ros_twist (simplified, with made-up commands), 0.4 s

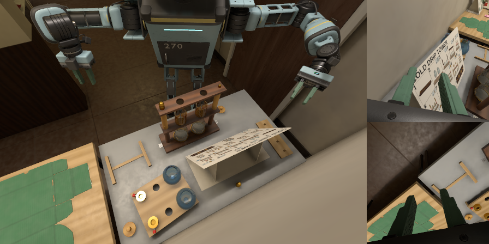R 395 -391 1093, 17 -1 -99, 1 100 0, 38. L 453 468 1087, 73 -54 -41, -62 -78 -8, 36. Base. Camera 890 26 1604, -52 -2 -86, -4 100 0

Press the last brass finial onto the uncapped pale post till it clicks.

right_twist: {linear: {x: 0.000, y: 0.000, z: 0.000}, angular: {x: 0.00, y: 0.00, z: 0.00}}
right_gripper: {position: 0.038}
left_twist: {linear: {x: 0.000, y: 0.000, z: 0.000}, angular: {x: 0.00, y: 0.00, z: 0.00}}
left_gripper: {position: 0.036}
cmd_vel: {linear: {x: -0.022, y: 0.107}, angular: {z: -0.144}}
